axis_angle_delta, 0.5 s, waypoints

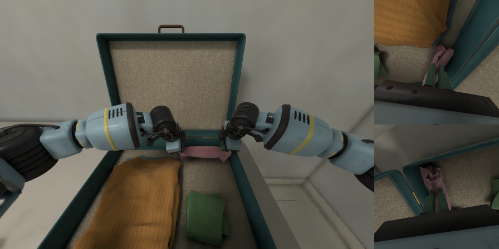R 600 -158 129, 33 8 -94, -94 5 -33, 8. L 597 25 124, 33 -24 -91, 94 7 32, 8. Base. Head 0 34. Camera 206 0 520, 83 0 -57, 0 -100 0

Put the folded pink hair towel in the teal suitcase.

right position: -2.2 0.0 -1.7; rotation: 0.10 -0.99 -0.12 0.9; gripper: 0.4
left position: -2.3 0.0 -1.8; rotation: 0.09 -0.98 0.18 1.1; gripper: 0.5
base: 0.0 0.0 0.0
